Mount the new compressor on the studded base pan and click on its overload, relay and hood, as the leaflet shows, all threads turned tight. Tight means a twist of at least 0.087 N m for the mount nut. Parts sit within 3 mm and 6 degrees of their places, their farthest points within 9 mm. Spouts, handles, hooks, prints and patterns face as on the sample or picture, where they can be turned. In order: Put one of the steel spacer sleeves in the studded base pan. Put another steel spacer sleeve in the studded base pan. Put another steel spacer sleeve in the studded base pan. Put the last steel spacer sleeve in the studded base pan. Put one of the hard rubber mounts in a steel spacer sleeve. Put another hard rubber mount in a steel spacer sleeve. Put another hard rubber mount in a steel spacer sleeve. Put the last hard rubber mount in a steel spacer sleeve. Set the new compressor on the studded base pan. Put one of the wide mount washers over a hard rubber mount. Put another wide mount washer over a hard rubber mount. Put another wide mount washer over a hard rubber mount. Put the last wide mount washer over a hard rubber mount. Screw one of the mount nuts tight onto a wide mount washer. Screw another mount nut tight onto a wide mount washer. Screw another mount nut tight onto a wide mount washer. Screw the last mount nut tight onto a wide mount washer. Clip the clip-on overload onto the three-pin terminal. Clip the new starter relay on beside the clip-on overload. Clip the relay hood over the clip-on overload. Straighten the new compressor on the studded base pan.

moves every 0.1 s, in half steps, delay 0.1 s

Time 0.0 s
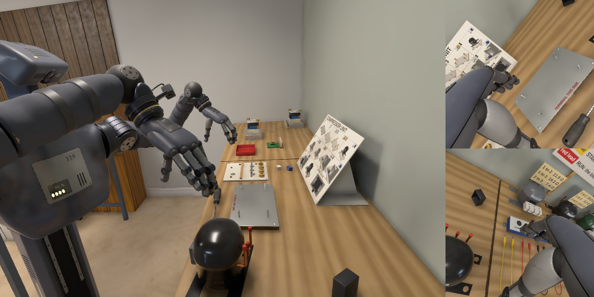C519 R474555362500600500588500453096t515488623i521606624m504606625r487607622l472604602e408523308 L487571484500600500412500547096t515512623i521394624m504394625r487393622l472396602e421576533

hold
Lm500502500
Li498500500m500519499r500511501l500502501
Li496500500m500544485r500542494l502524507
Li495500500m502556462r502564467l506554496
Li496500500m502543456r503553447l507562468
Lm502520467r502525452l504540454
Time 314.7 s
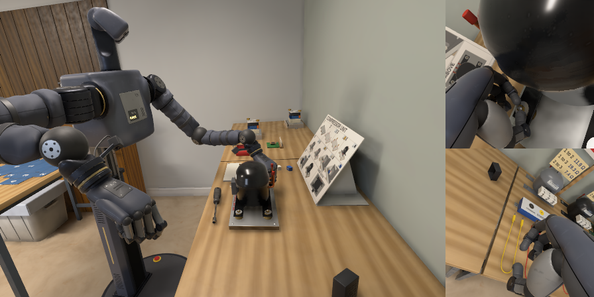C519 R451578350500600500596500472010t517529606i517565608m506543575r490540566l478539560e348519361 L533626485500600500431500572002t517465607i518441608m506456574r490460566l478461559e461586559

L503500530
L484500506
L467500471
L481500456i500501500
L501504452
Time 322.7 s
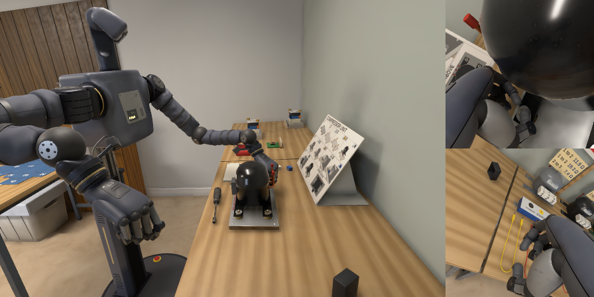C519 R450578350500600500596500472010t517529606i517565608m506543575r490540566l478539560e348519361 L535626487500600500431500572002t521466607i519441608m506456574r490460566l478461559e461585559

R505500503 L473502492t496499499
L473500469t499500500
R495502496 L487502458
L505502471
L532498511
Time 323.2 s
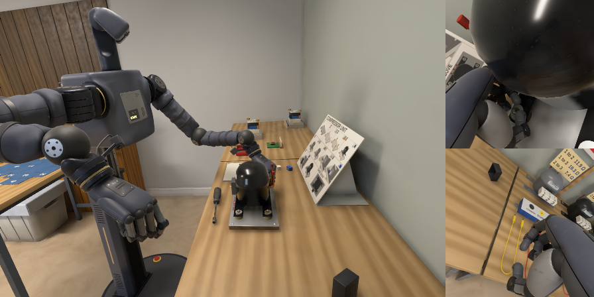C519 R450578350500600500596500472010t517529606i517565608m506543575r490540566l478539560e348519361 L533626483500600500431500572002t518466607i518441608m506456574r490460566l478461559e461586557

L528500533
L511502541
L492504525t494497498
R505500503 L469502490t498498499
R498500499 L473500469
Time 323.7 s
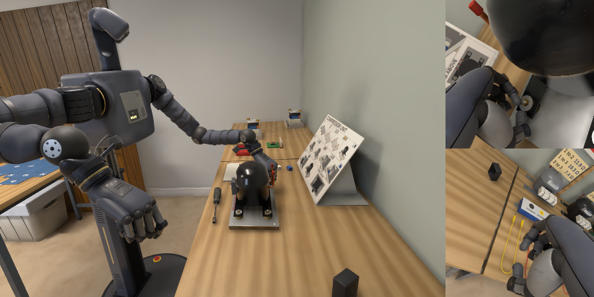C519 R451578351499600500596501472010t517529606i517565608m506543575r490540566l478539560e348519361 L533626488500600500430500572003t518465606i518439608m506456574r490460566l478461559e460586560

L489502459t499500500
L509502476t500501500
L533498514
L528500533
L511502541t496498500
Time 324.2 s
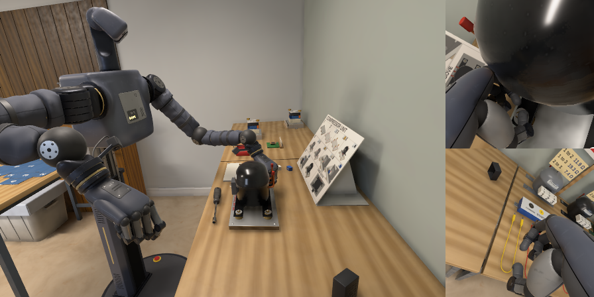C519 R450578350500600500596500472010t517529606i517565608m506543575r490540566l478539560e348519361 L534626484499600500431500573005t524468607i518441608m506456574r490460566l478461559e462585557

L492502525t494497499
R504500502 L469502490t498498500
L473500469
L488502461
L499502471
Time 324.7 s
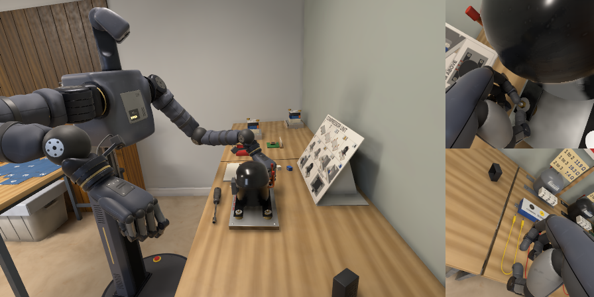C519 R451578351500600500596500472010t517529606i517565608m506543575r490540566l478539560e348519361 L532627484500600500431500572002t517465606i518440608m506456574r490460566l478461559e460586558

R497500496 L513500506
L510502520
R503498504 L507500519
L506500512t498500499
hold
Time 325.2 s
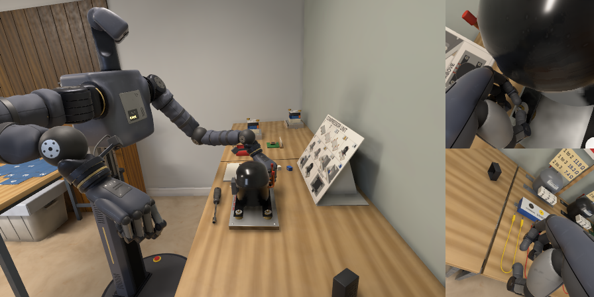C519 R451578350500600500596500472010t517529606i517565608m506543575r490540566l478539560e348519361 L533626486500600500431500572001t517465607i518441608m506456574r490460566l478461559e460586559

hold
L503500512
L503500521
L488500506
L475500479t500500501
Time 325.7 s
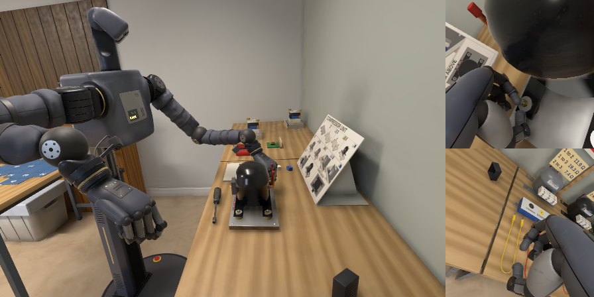C519 R451578350500600500596500472010t517529606i517565608m506543575r490540566l478539560e348519361 L534626488500600500431500572002t517465606i518440608m506456574r490460566l478461559e460586560

L481502465
L496504463
L521500492
R500500500 L534500523
L522500537t499499499
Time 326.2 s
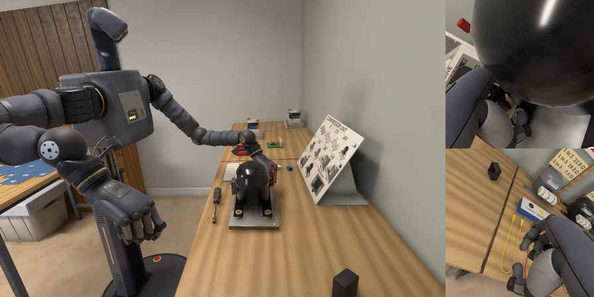C519 R450578349500600500596500472010t517529606i517565608m506543575r490540566l478539560e348519361 L534626484499600500431500573004t523467607i518441608m506456574r490460566l478461559e462585557

L502502537t494498499
L482502509t494498498
R502500501 L468500478t499499500
L480500464
L496504463
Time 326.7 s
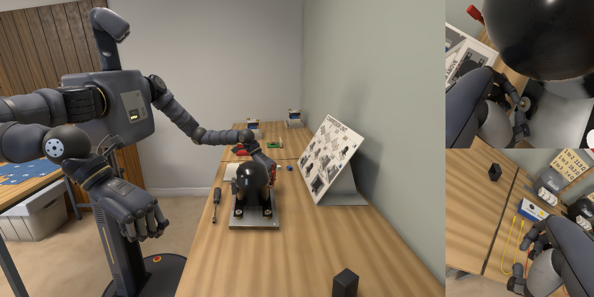C519 R451578350499600500596500472010t517529606i517565608m506543575r490540566l478539560e348519360 L531626485500600499431500572002t517465606i518440608m506456574r490460566l478461559e459586559

R496500498 L525500499
L534500525
L521500539
L504502537
L486502515t491500499
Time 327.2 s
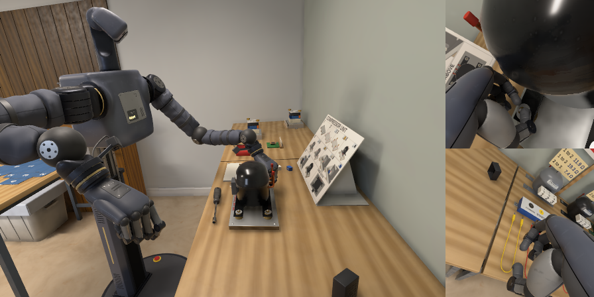C519 R450578350500600500596500472010t517529606i517565608m506543575r490540566l478539560e348519361 L534626488500600500431500572002t519465607i518441608m506456574r490460566l478461559e461585560

L469502481
L481500465t499500500
L496502463t501500500
L522500495
L532500522
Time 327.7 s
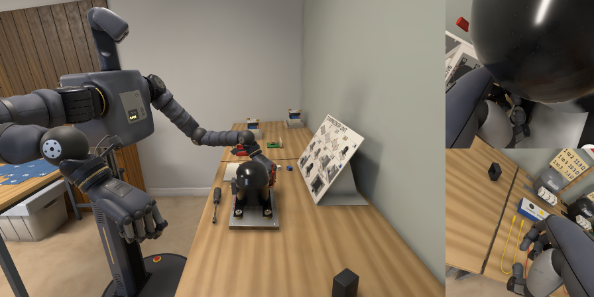C519 R450578350500600500596500472010t517529606i517565608m506543575r490540566l478539560e348519361 L533626483499600500431500572003t519467607i518441608m506456574r490460566l478461559e461586557

L517500524
L499502515t494497499
L495502506
Lt497498499
Lt499500500
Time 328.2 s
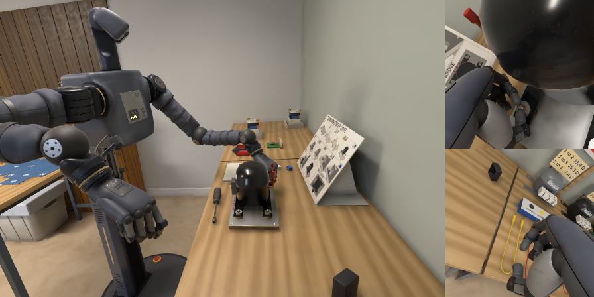C519 R451578350500600500596501472010t517529606i517565608m506543575r490540566l478539560e348519361 L534626486500600500431500572002t517465606i518441608m506456574r490460566l478461559e461586559

hold
Lt501505500i499495500
Lt500513501i498487500
Lt499520504i497479503
Lt498515504i497482504
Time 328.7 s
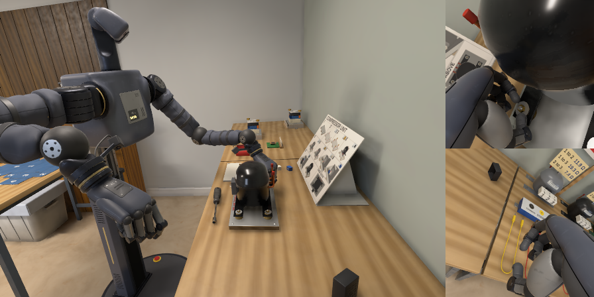C519 R451578350500600500596500472010t517529606i517565608m506543575r490540566l478539560e348519361 L534626486500600500431500572019t516476608i517429609m506456574r490460566l478461559e461586558

Lt499511503
hold
hold
L500494500
L499484502
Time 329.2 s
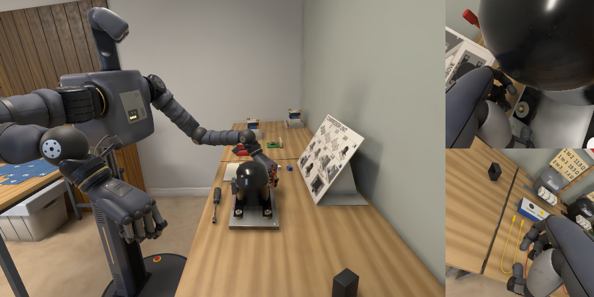C519 R451578350500600500596500472010t517529606i517565608m506543575r490540566l478539560e348519361 L533626485500600500431500572035t515487611i515419612m506456574r490460566l478461559e461586559

L498470504
L497462512
L490464540502506501500
L482472569504510502500
L476482593505512504500
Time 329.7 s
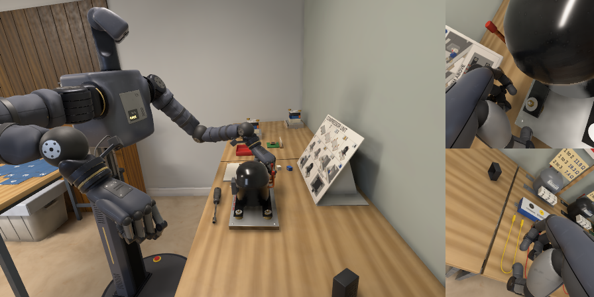C519 R451578350500600500596500472010t517529606i517565608m506543575r490540566l478539560e348519361 L531618493500600501433499575035t515487611i515418612m506456574r490460566l478461559e460584566

L471488603505514504500
L471492608505516504500
L471496608505516504500
L470500605505514504500
L470502605506514505500
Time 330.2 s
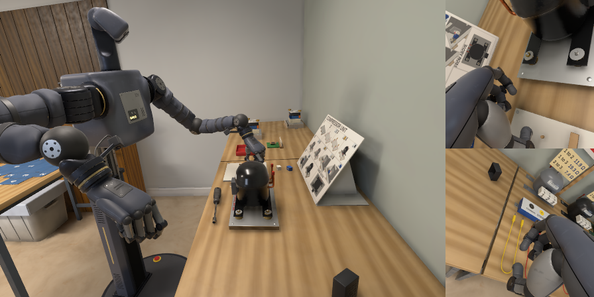C519 R451578350500600500596500472010t517529606i517565608m506543575r490540566l478539560e348519361 L523616521497600506444494583035t515487611i515418612m506456574r490460566l478461559e452577589

L472504606506516505500
L472506606506518505500
L472508606506516505500
L472510606505514503500
L470512605505514503500e458456551
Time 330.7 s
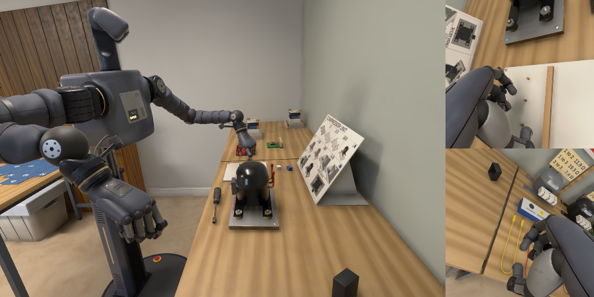C519 R451578350500600500596500472010t517529606i517565608m506543575r490540566l478539560e348519361 L515618550495599512457487589035t515487611i515418612m506456574r490460566l478461559e442564607

L471514602505512503500
L475514590505510503500
L480512575504510502500
L485508550504508502500
L492506531
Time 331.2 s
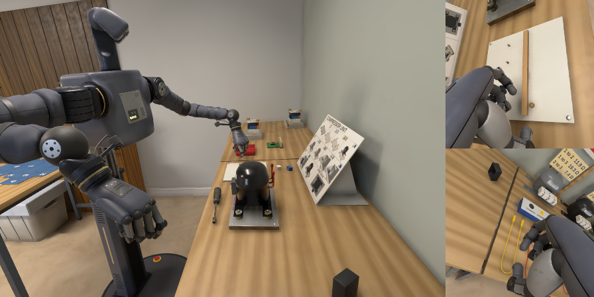C519 R451578350500600500596500472010t517529606i517565608m506543575r490540566l478539560e348519361 L509621571495599516466483593035t515487611i515418612m506456574r490460566l478461559e434555616

L495504515
hold
L500500500
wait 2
L500508500
L500518500
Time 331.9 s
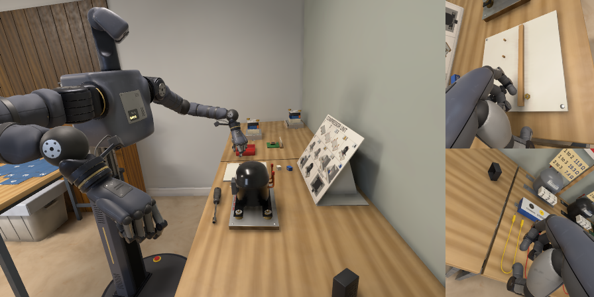C519 R451578350500600500596500472010t517529606i517565608m506543575r490540566l478539560e348519361 L508621573494599516466483593035t515487611i515418612m506456574r490460566l478461559e434555616

L499524502
L499526502
L500526500500502500500
L500526500
L499526502
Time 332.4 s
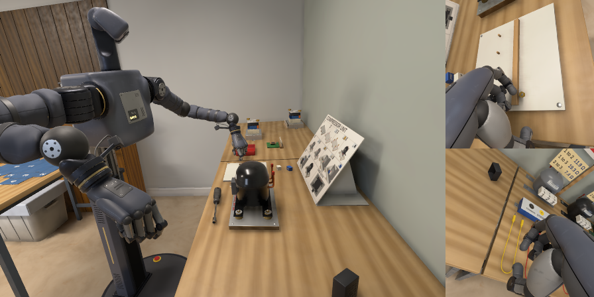C519 R451578350500600500596500472010t517529606i517565608m506543575r490540566l478539560e348519361 L508628574494599516467483593035t515487611i515418612m506456574r490460566l478461559e434559614

L499524502
L494516499
L489508495
L485504495
L482504496
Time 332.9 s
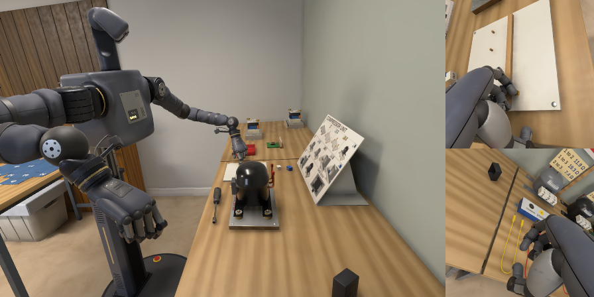C519 R451578350500600500596500472010t517529606i517565608m506543575r490540566l478539560e348519361 L507632573495599516467483593035t515487611i515419611m506456574r490460566l478461559e432560614

L480502495i500499501
L481502493
L487496496
L490488497i500499501
L496480500
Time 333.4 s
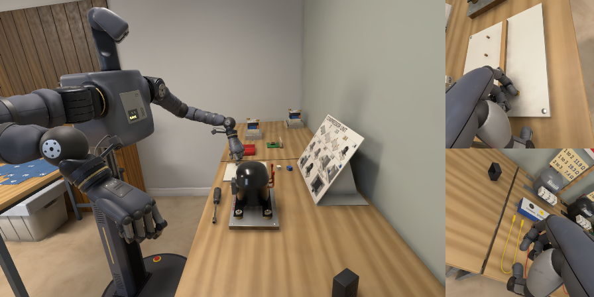C519 R451578350500600500596500472010t517529606i517565608m506543575r490540566l478539560e348519361 L503631572494599516467483593035t516487611i515419612m506456574r490460566l478461559e430558615

L498478499
L498486499
hold
L500498500
hold
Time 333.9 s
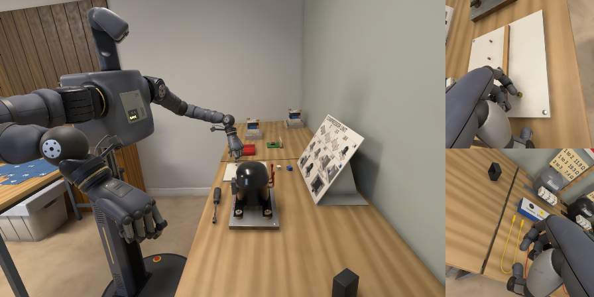C519 R451578350500600500596500472010t517529606i517565608m506543575r490540566l478539560e348519361 L502628571494599516467483593035t516487611i515418612m506456574r490460566l478461559e430556617

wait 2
L503498493496500498500t501492496i502508495
L509496486492500498500t501488495i502512495
L513496477485502495500t501489496
L516496472479504492500t501491498i500506499
L514498476481502493500t501493500i500505500
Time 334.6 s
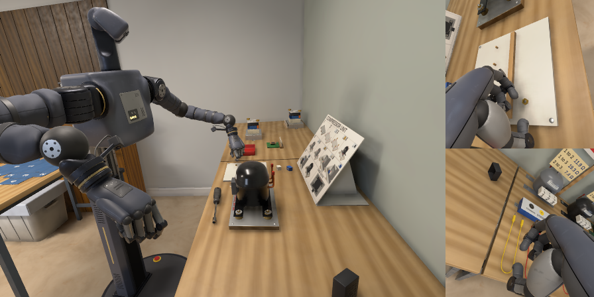C519 R451578350500600500596500472010t517529606i517565608m506543575r490540566l478539560e348519361 L505627567498600506468493594017t517475606i517430607m506456574r490460566l478461559e430559615

L510498483487502496500i501505500
L505500489t500501501i500502500
L502500496498500499500t500499498i501508497m500500499r500500499l501499499
Lt500502500i500502500m500501500r499500500l501500500
Lt500496498i501505498m500500499
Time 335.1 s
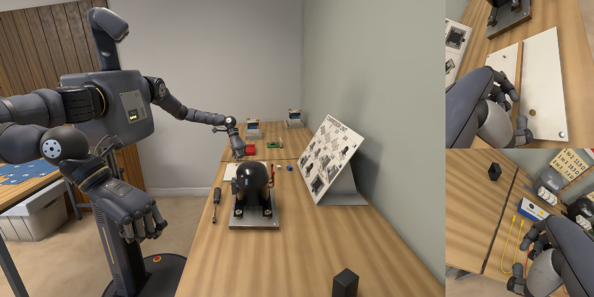C519 R451578350500600500596500472010t517529606i517565608m506543575r490540566l478539560e348519361 L506627564500600500468500595009t517471606i518438606m506456574r490459565l479461559e429562613

Lt501487495i502511495m500500497r500500498l500500498
Lt500499500i499498501m500500501r500500501l500500501
Lt500503502l500500501
Lm500500502
L500502500
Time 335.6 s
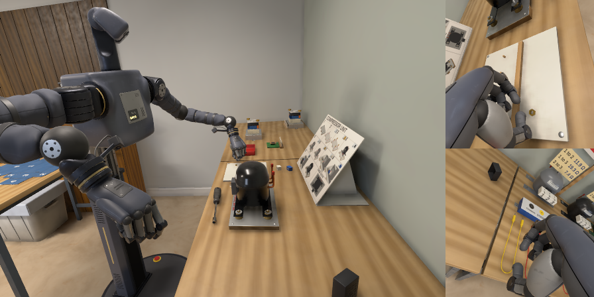C519 R451578350500600500596500472010t517529606i517565608m506543575r490540566l478539560e348519361 L506627564500600500468500595008t517470606i518436608m507457574r490460566l479461560e429562613

L498510499i500499500
L498520499
L498530499
L500534500
L500532500
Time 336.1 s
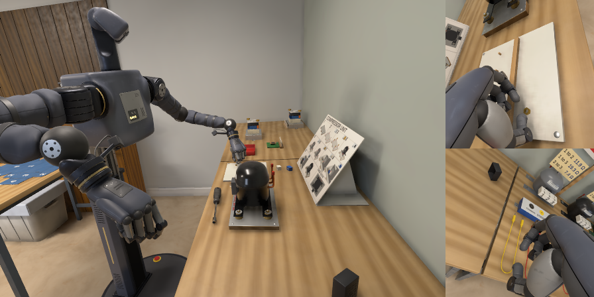C519 R451578350500600500596500472010t517529606i517565608m506543575r490540566l478539560e348519361 L506633564500600500469500595010t517471607i518435608m507456574r490460566l479461560e429565611

L500524500500502500500
L500514500
hold
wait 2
Lt500495500i500504501
hold
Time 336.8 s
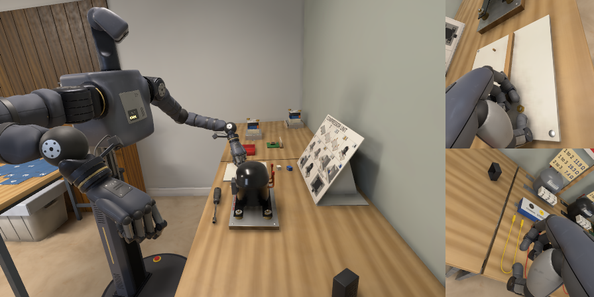C519 R451578350500600500596500472010t517529606i517565608m506543575r490540566l478539560e348519361 L506635564500600500469500595010t517471606i518436607m507456574r490460566l479461560e430567610

Li500504501
Li500505500
Lt500499500
Lt500499500i500505500
Lt500498500i500504501
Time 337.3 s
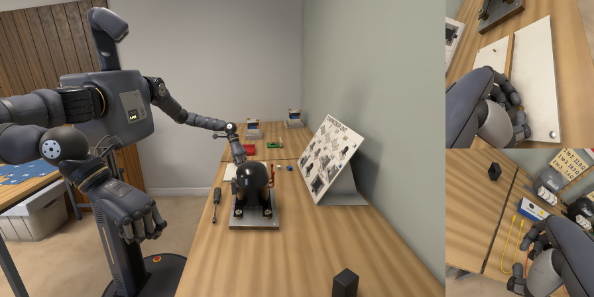C519 R451578350500600500596500472010t517529606i517565608m506543575r490540566l478539560e348519361 L506635564500600500469500595001t517465606i518442607m507456574r490460566l479461560e430567610

Lt500497500i500504501
Lt500501499i500500499r500500499
Lt501498498i501502498m500500498r500500497l500499498
Lm500500497l501500497
Lm500500497r500500497
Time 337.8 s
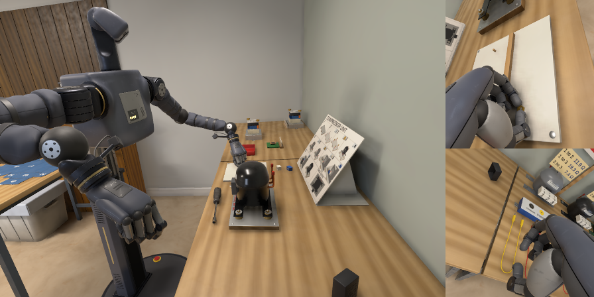C519 R451578350500600500596500472010t517529606i517565608m506543575r490540566l478539560e348519361 L506636564500600500469500595000t518465606i519443606m507456573r490460565l478461559e430567610

Li500503500m500500497r500500497l501499497
Lm500500497r500500497l501500497
Lt500497499m500500497r500500497
Lm500500497r500500497l500500498
hold
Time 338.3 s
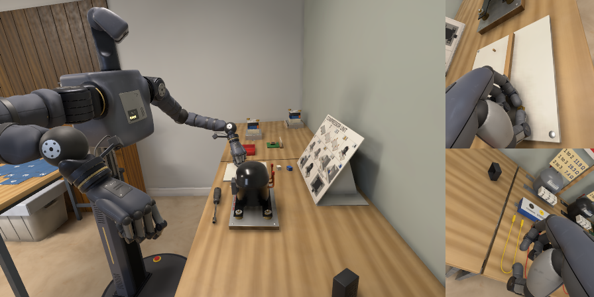C519 R451578350500600500596500472010t517529606i517565608m506543575r490540566l478539560e348519361 L506635564500600500469500595000t518465606i519444607m507456568r490460560l479461554e430567610

Lm500500497r500499498l500499498
L499500502
L499496502
L499490502
L499484502i501504498m500499499r500499499l500499499
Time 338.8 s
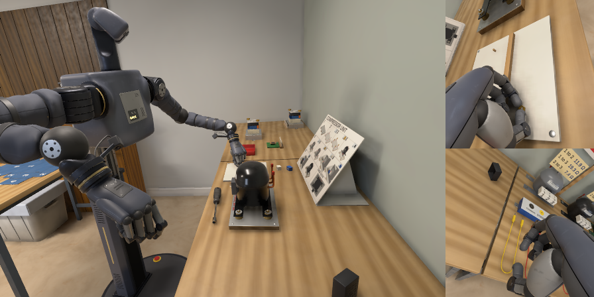C519 R451578350500600500596500472010t517529606i517565608m506543575r490540566l478539560e348519361 L506635564500600500469500595000t518465606i519444608m507456565r490459558l479460553e430566611

L500478500
L500472500
L500470500
L500474500
L500484500
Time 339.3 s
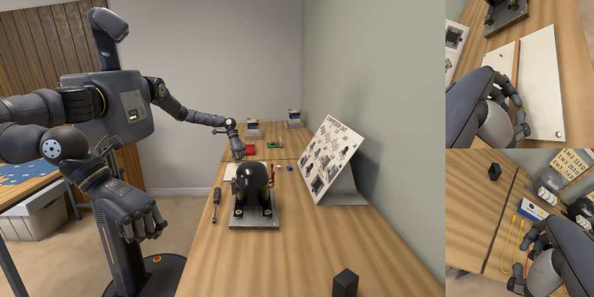C519 R451578350500600500596500472010t517529606i517565608m506543575r490540566l478539560e348519361 L506628564500600500469500595000t518465606i519444608m507455564r490458557l478459552e429563613

L500492500
hold
hold
hold
L500498491500494500500
L500494478498488499500
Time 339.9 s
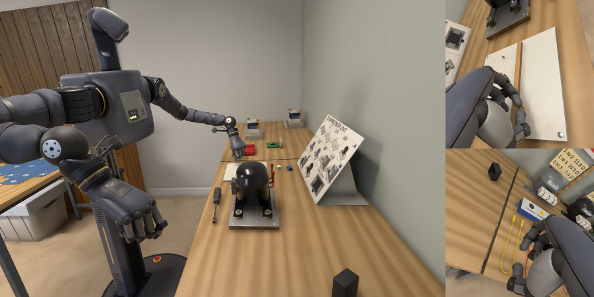C519 R451578350500600500596500472010t517529606i517565608m506543575r490540566l478539560e348519361 L506627564500600500469500595000t518465606i519444608m507455564r490458557l478459552e429562613

L500490458500480500500
L502486441500474500500
L501484428500470500500
L499484422500466500500
L499484422500464500500
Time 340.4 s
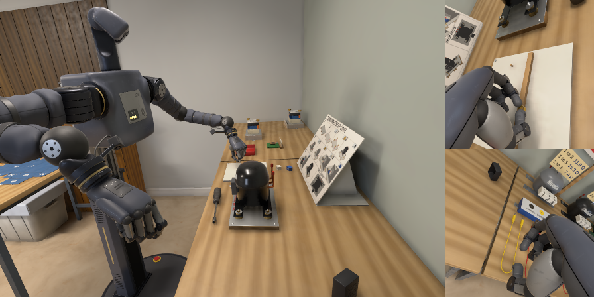C519 R451578350500600500596500472010t517529606i517565608m506543575r490540566l478539560e348519361 L506624550500600500449499586000t518465606i519444608m507455564r490458557l478459552e430565611

L500486425498466499500
L501490434498466499500
L502492441500464500500
L501492447500462500500
L501492447500462500500
